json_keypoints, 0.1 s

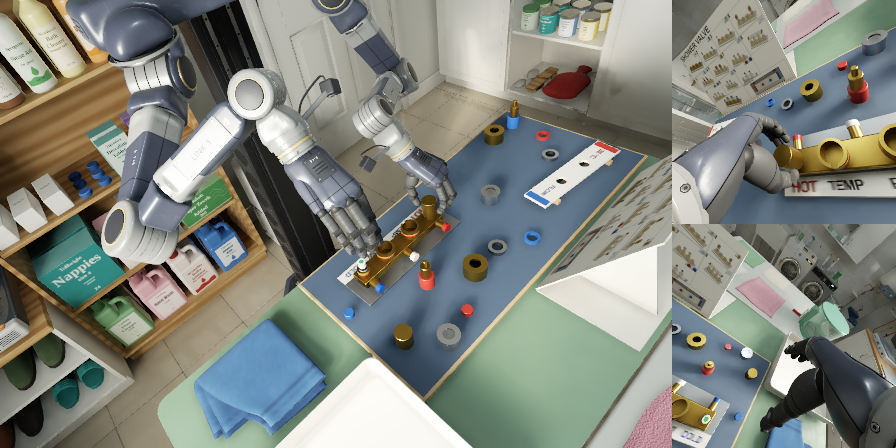R 494 -154 300, 0 0 -100, 100 0 0, 96, tips 15 -12 123, 21 106 124, 4 106 125, -13 107 122, -28 104 102. L 416 107 80, 0 -1 -100, -94 -34 0, 42, tips 15 -18 125, 24 -75 125, 6 -76 125, -10 -41 66, -21 -39 60. Base. Camera 894 -388 780, -62 33 -71, 64 74 -22
{"right": {"points": [493.7, -154.5, 420.4, 435.5, -154.3, 300.5, 551.5, -154.4, 300.3], "thumb": [14.9, -12.0, 123.1], "index": [21.1, 105.6, 124.2], "middle": [3.9, 106.3, 125.3], "ring": [-12.6, 106.7, 121.6], "little": [-28.2, 104.4, 102.2]}, "left": {"points": [415.7, 107.9, 200.5, 386.1, 96.3, 80.6, 445.0, 117.3, 80.4], "thumb": [14.9, -18.0, 124.5], "index": [23.9, -75.4, 125.4], "middle": [6.0, -75.6, 125.5], "ring": [-9.8, -40.6, 65.9], "little": [-21.3, -39.1, 59.7]}, "base": [0.0, 0.0, 0.000]}

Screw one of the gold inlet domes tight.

{"right": {"points": [493.5, -154.6, 420.4, 435.4, -154.4, 300.4, 551.4, -154.5, 300.4]}, "left": {"points": [414.7, 107.0, 199.1, 385.1, 96.2, 79.2, 443.3, 118.7, 79.1], "thumb": [15.2, -17.3, 124.5], "index": [23.9, -75.3, 125.4], "middle": [6.0, -75.0, 125.5], "little": [-21.9, -39.9, 59.1]}}
